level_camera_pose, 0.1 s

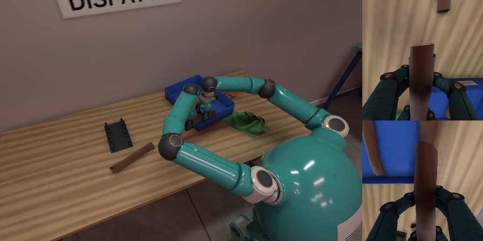R 115 833 823, -7 99 10, 56 12 -82, 8, tips 0 -12 146, 12 11 146, -12 14 147. L 32 833 765, -7 99 9, -56 -11 82, 10, tips 0 14 146, 12 -14 147, -12 -13 147. Base. Camera 977, 1 72 69, 100 -1 0
R529708456493599510556512418008t500500500i500500500m500500500 L508708441493599509444489582010t500500500i500500500m500500500 B500500500

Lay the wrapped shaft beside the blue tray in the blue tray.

R529708455493599510556512418005t500502500i500499500m500496499 L508708441493599509444489582000t500497499i500503498m500502499 B501487499
